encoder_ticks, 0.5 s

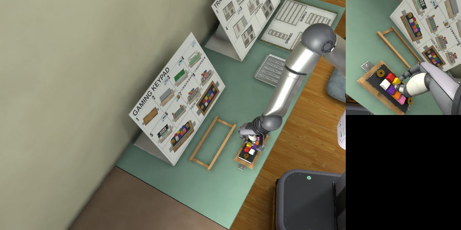R joints 142 -7 33 119 103 35 -56, 410 10 53, -20 10 -97, 88 -42 -22, 3, tips 13 29 104, 13 51 105, 5 38 53, -9 35 47. Torso joints 746. Base. Camera 462 664 1312, 17 -50 -85, -98 -16 -10
3664,1967,2423,3404,3216,2445,1408,3,13,29,104,13,51,105,5,38,53,-9,35,47,746,0,0,2048

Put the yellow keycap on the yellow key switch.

3664,1967,2423,3404,3216,2445,1408,6,13,26,104,13,53,105,5,37,53,-9,35,47,746,0,0,2048
